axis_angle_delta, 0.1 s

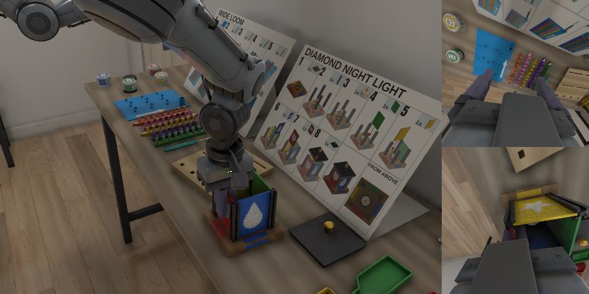R 349 -456 69, 0 0 -100, 97 -24 0, 7. L 591 57 203, 0 0 -100, 0 -100 0, 94. Base. Camera -36 -915 592, 53 65 -54, 77 -63 0

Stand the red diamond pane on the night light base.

right position: 0.0 0.0 0.0; rotation: -0.98 -0.01 -0.22 0.2; gripper: 3.3
left position: 0.0 0.0 0.0
